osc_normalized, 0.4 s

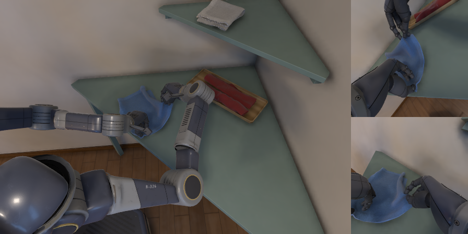R 588 -138 83, -14 36 -92, 67 72 18, 0, tips 15 50 122, 25 63 125, 4 40 121, -10 43 56, -22 42 51. L 457 -90 17, 2 0 -100, -99 -16 -2, 15, tips 14 -29 125, 24 -59 126, 6 -59 125, -10 -40 66, -21 -39 60. Base. Camera 99 -464 776, 51 30 -81, 45 -89 -5

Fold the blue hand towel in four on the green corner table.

[0.000, 0.000, 0.000, 0.000, 0.000, 0.000, 0.99, 0.000, 0.000, 0.000, 0.000, 0.000, 0.000, 0.000, 0.000, 0.000, 0.000, 0.000, 0.000, 0.000, 0.000, 0.000, -0.002, -0.001, -0.004, 0.000, 0.000, 0.000, 1.00, -0.005, -0.041, -0.004, 0.003, 0.052, -0.008, 0.000, 0.036, 0.000, 0.000, 0.000, 0.000, 0.000, 0.000, 0.000, 0.000, 0.000, 0.000]
